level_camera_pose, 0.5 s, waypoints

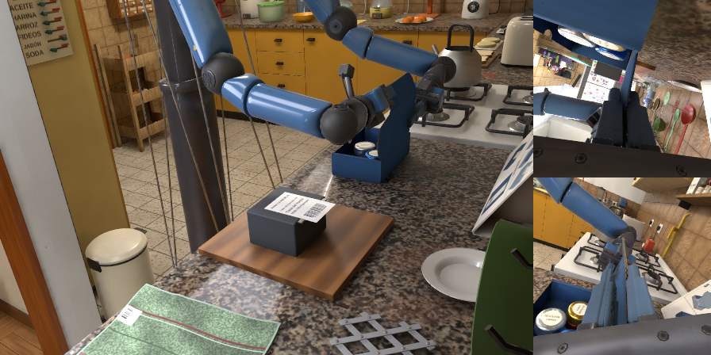R 245 321 1073, 58 0 82, 70 -52 -49, 16. L 332 429 1188, -60 37 -71, 79 16 -59, 8. Base. Camera 542, -3 43 90, 100 8 0
R561580518558500582570448451016 L583607547440537429579516441008 B500500500

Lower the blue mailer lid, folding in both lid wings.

R556590520557500582495400504000 L583607547441537428580517442000
